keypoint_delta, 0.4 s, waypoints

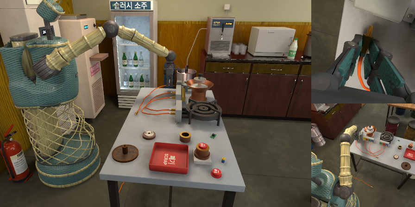R 114 590 1627, 0 100 0, -11 0 -99, 15. Camera 1448, 0 43 90, 100 0 0

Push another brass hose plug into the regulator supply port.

R506500501499501486502501515
